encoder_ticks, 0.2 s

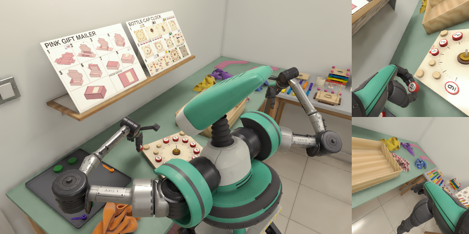R joints 125 138 -67 125 -101 96 -151, 223 -587 207, 1 2 -100, 65 -76 -1, 96, tips 15 -12 123, 21 106 124, 4 106 125, -13 107 122, -28 104 102. L joints 111 52 -90 121 74 -61 36, 509 65 89, 0 1 -100, -79 61 1, 22, tips 15 -27 124, 23 -66 125, 6 -63 125, -10 -43 56, -22 -42 51. Torso joints 132. Base. Camera -239 528 824, 61 -57 -55, -68 -73 1
3474,3622,1286,3474,901,3136,333,96,15,-12,123,21,106,124,4,106,125,-13,107,122,-28,104,102,3313,2644,1025,3426,2889,1353,2456,22,15,-27,124,23,-66,125,6,-63,125,-10,-43,56,-22,-42,51,132,0,0,2048

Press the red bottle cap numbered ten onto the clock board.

3474,3622,1286,3475,901,3136,334,96,15,-12,123,21,106,124,4,106,125,-13,107,122,-28,104,102,3305,2580,1033,3449,2863,1339,2515,8,17,-47,118,22,-54,122,6,-55,122,-11,-44,55,-21,-41,51,132,0,0,2048
